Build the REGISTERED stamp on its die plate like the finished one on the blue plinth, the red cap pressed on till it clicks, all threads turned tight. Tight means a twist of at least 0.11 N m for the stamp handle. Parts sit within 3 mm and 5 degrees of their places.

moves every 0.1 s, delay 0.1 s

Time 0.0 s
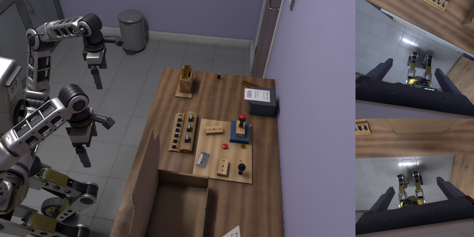C546 R433692404500600500502500400110e378664365 L429686484500600500502500400110e371661513

hold
R500498500 L500498500
R500494500e500494500 L500494500e500494500
R500487500e500486500 L500488500e500486501
R500481500e500480500 L500481500e500480501
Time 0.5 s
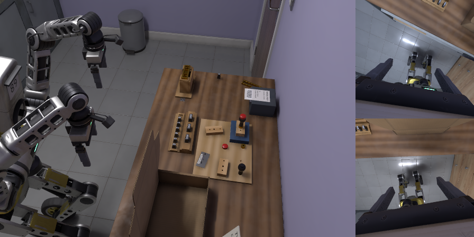C546 R433690404500600500502500400110e378663365 L430684484500600500502500400110e371661513

R500476500e500479501 L500476500e501479499
R500474500e501479502 L500474500e502479497
R500477500e501480501 L500476500e501479498
R500479500e500479500 L500479500e500479500
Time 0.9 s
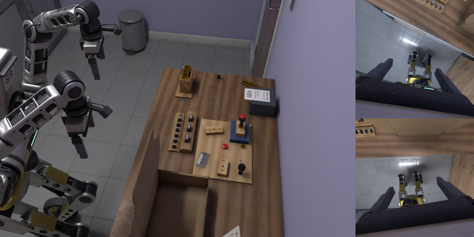C546 R433680404500600500502500400110e378654366 L429673484500600500502500400110e371652512

R500480500e500479500 L500480500e500479501
R500479500e500479500 L500480500e500479500
R500479500e500479500 L500479500e500479500
R500480500e500479500 L500479500e500479500
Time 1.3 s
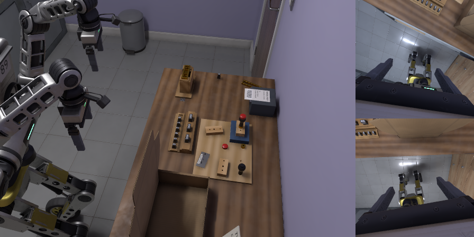C546 R433671404500600500502500400110e378645366 L429664484500600500502500400110e372643512

R500480500e500479500 L500480500e500479500
R500479500e500479500 L500480500e500479500
R500479500e500479500 L500479500e500479500
R500480500e500479500 L500479500e500479500
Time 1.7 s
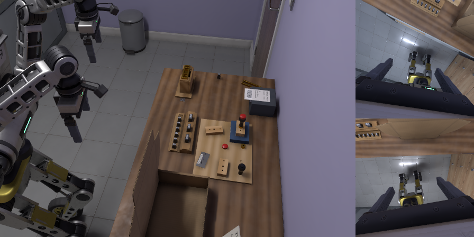C546 R433662404500600500502500400110e378636366 L429655484500600500502500400110e372634512

R500480500e500479499 L500480500e500479500
R500482500e499479499 L500482500e499479501
R500486500e499480497 L500486500e498480503
R500492500e499488498 L500492500e498487503
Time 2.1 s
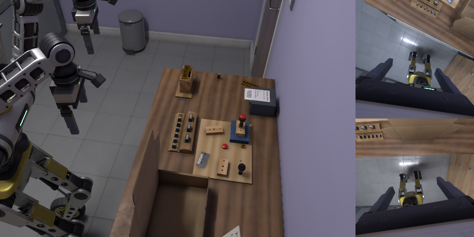C546 R433654404500600500502500400110e378627366 L429647484500600500502500400110e371625512

hold
hold
hold
hold
hold
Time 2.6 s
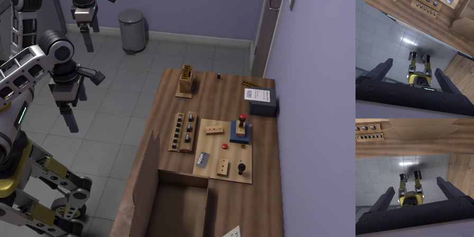C546 R433652404500600500502500400110e378624365 L429646484500600500502500400110e371621513

B504500498
B515500490
B530499480
B544499472
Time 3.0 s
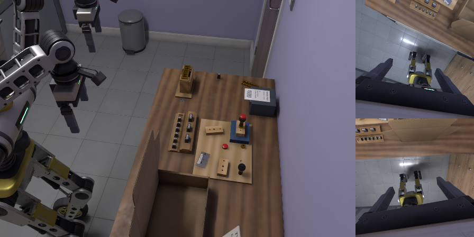C546 R435652402500600500500500400110e380624365 L433645482501600500500500400110e374621513

B553499467
B556498464
B553498465
B546499470
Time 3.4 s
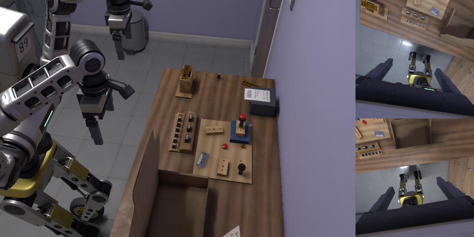C546 R454652392500600500490500401110e393624360 L461646472500600500490500401110e402621508

R498499500 B534499478
B518500488
R497499501 B505500494
B498500489
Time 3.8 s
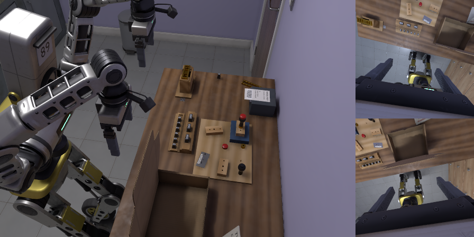C546 R465653385500600500484500401110e403624357 L476646464500600500484500401110e422621503

B498500478
B500500464
R501500498 B501500453
L501500499 B500500443
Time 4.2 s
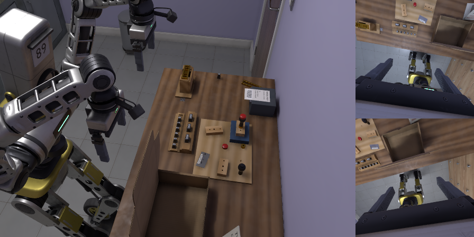C546 R459652379500600500476500403110e398624355 L476646457500600500476500403110e426621501

L499500499 B500500435
R499500500 L499500499 B500500429
B501500425
B501500423
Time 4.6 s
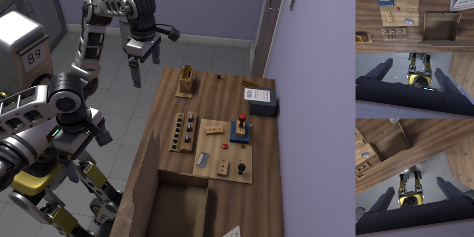C546 R445652363500600500457500410110e382624353 L478646436500600500458500409110e437621490

B500500423
B500500426
R499499500 B500500430
B500500436
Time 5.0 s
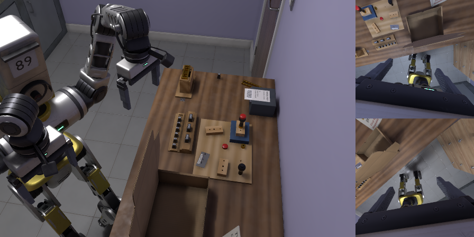C546 R427652350500600500438500422110e362624354 L475646413500600500438500421110e447621475

B500500444
B500500454
R501500501 B500500465
B500500477
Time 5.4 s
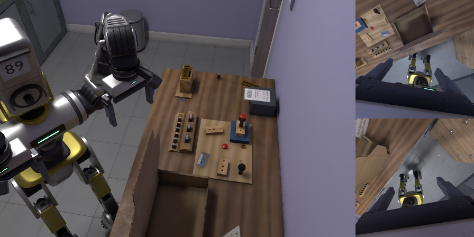C546 R412652343500600500426500432110e348624357 L470646398500600500426500432110e453621462

L501500501 B500500490
R501500500
hold
hold
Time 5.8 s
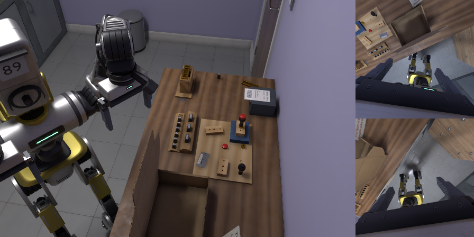C546 R410652342500600500424500435110e345624359 L469646396500600500425500434110e454621459

hold
L509507500500499500500e510504501
L521515500500498500500e521509503
L533524501500497500500e532515504
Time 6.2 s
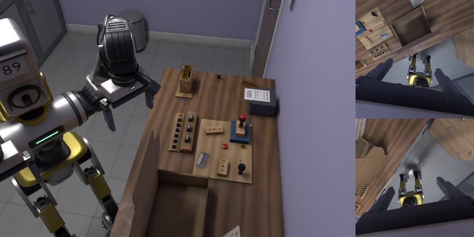C546 R410652342500600500424500434110e345624359 L471648396500600500425500434110e455622459

L540530502500497500500e540521506
L544536504500497500500e544528507
L545539506500496500500e541530509
L543541509500496500500e536531511
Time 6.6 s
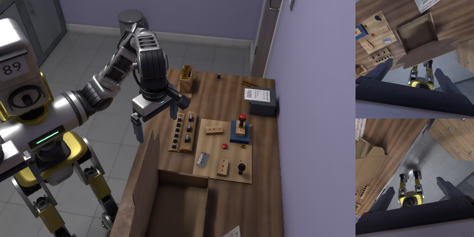C546 R410652342500600500424500434110e345624359 L489661397500600500428500430110e471631462

L540541512500496500500e529528514
L538543514500496500500
L536544517500496500500
L532546520500496500500
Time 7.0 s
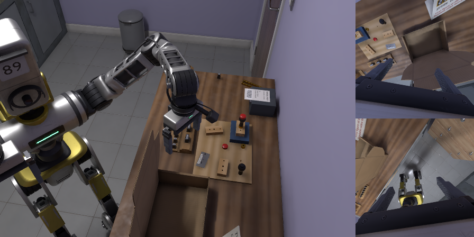C546 R410652342500600500424500434110e345624359 L506680402500600500433500426110e485643468

L529547522500496499500e517530522
L527547524500496499500e516533523
L524547526500497500500e514535525
L521548528500497500500e510534526
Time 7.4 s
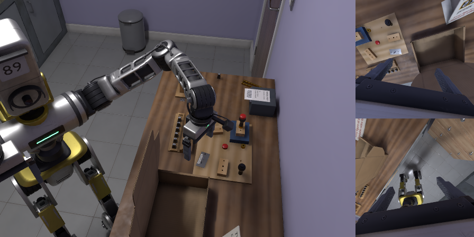C546 R410652342500600500424500434110e345624359 L519700412500600500437500422110e492656477

L518548529500497500500e507537527
L516548531500497500500e503534527
L514547532500497500500e500534527
L512545531500497500500
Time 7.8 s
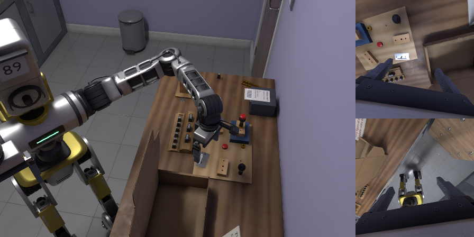C546 R410652342500600500424500434110e345624359 L526721426500600500441500419110e495671489

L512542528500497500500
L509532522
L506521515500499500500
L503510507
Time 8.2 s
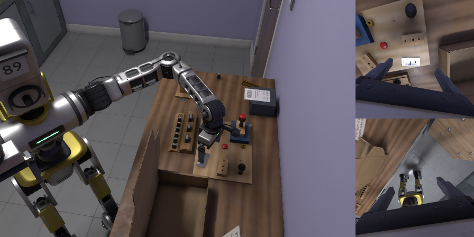C546 R410652342500600500424500434110e345624359 L530737436500600500444500417110e493682498

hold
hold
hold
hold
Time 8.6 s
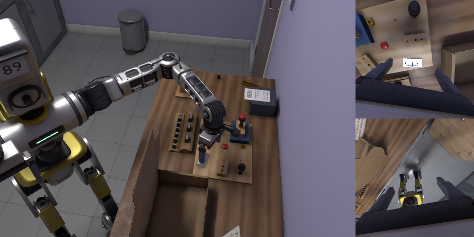C546 R410652342500600500424500434110e345624359 L531739438500600500444500417110e493683499

hold
hold
L502502510500495500493
L505504522500490500482
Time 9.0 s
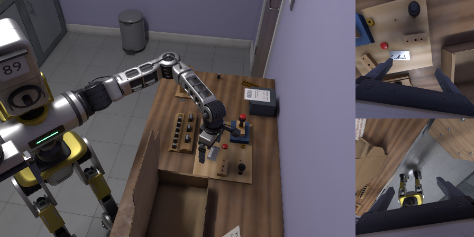C546 R410652342500600500424500434110e345624359 L531739438500600500444500417109e493683499

L508506532500485500500
L510507537500483500489
L510507539500482500500
L510507540501481500490
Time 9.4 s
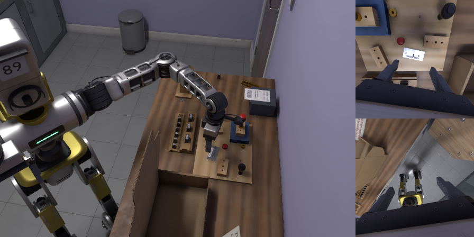C546 R410652342500600500424500434110e345624359 L535741452500600499465499407081e489688506

L510508539501481500500
L510508539500482500489
L510507539500482500500
L510507537501483500496
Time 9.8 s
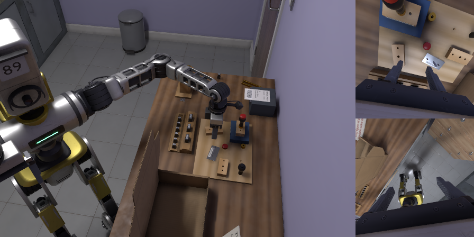C546 R410652342500600500424500434110e345624359 L539745469500600499492499400060e483694514

L507508528501487500500
L505508518500492499500
L502505508
L501502502500499500500
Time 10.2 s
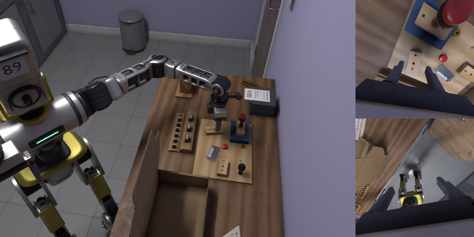C546 R410652342500600500424500434110e345624359 L541748480500600500509500400056e480697517

L500500500
hold
hold
L497505499
L495512499
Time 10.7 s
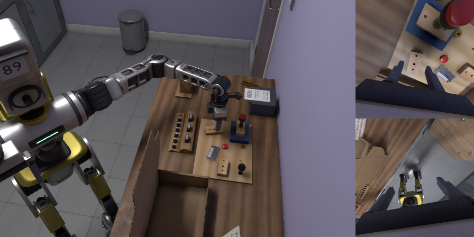C546 R410652342500600500424500434110e345624359 L541748480500600500509500400056e480697517

L496518500
L498521500
L499519500
L500513500
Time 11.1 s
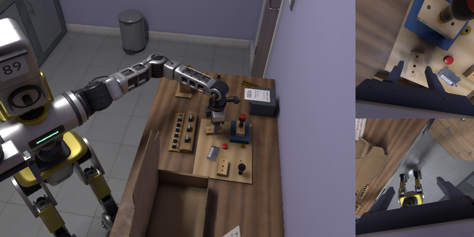C546 R410652342500600500424500434110e345624359 L540755480500600500509500400056e479698518

L500507500
L500502500500500500460
L500500500500500500460
L500500500500500500460
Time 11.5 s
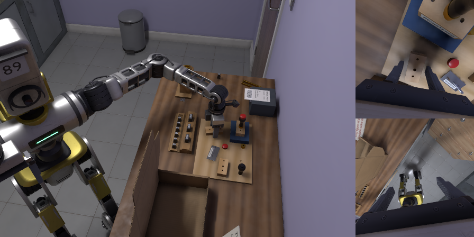C546 R410652342500600500424500434110e345624359 L540759480500600500509500400051e479698518

L500500500500500500490
L500498500500500500490e499505500
L500490499500500500490
L500481497500498500500
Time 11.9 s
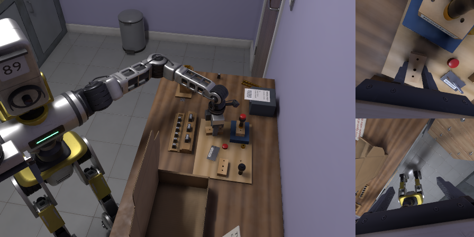C546 R410652342500600500424500434110e345624359 L540758480500600500509500400035e479698518

L499478490500490500500
L498479482500481500500
L498485475500474500500
L497491472500470500500
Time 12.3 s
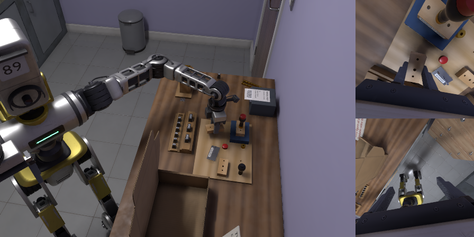C546 R410652342500600500424500434110e345624359 L540750476500600500524500403035e480697517

L497494471500468500500
L497495470500468500500
L497494470500468500500
L497495471500468500500
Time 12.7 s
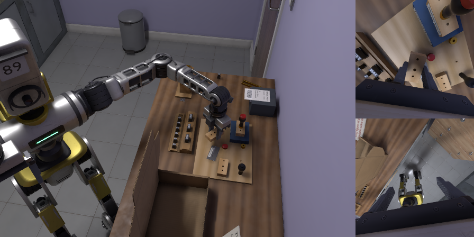C546 R410652342500600500424500434110e345624359 L538747463500600500564500423035e485693512

L498496473499470500500
L498499476499474500500
L499503486500484500500
L499506495500493500500
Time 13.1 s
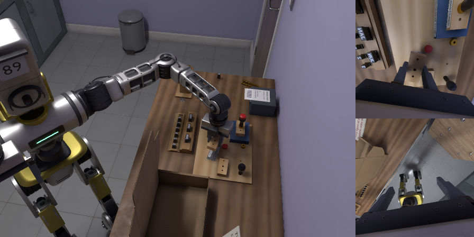C546 R410652342500600500424500434110e345624359 L537745452500600500591500458035e489689505

L499505500
L500502500
hold
hold
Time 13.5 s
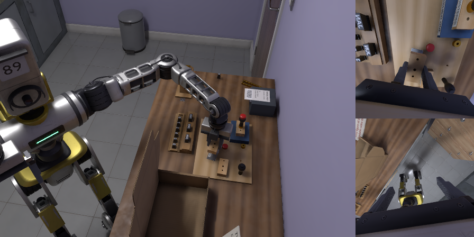C546 R410652342500600500424500434110e345624359 L537747450500600500593500464035e490688505

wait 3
L500500500
L500501500
L500503500
L499505500
L499506500
L500506501
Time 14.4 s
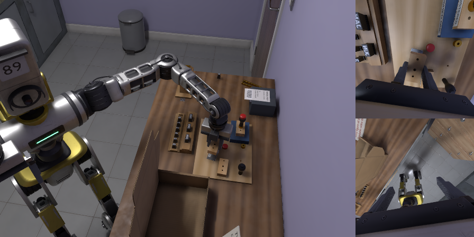C546 R410652342500600500424500434110e345624359 L537748450500600500593500463035e490689505

L500505501
L500505500
L500506500
L500506500
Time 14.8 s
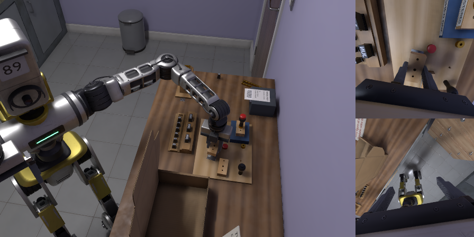C546 R410652342500600500424500434110e345624359 L537751450500600500593500463035e490689505

L500506500
L500505500
L500505500
L500506500
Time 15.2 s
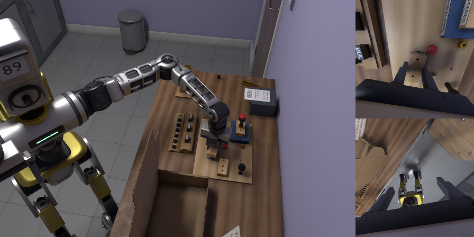C546 R410652342500600500424500434110e345624359 L537753450500600500593500463035e490689504

L500506500
L500505500
L500505500
L500506500
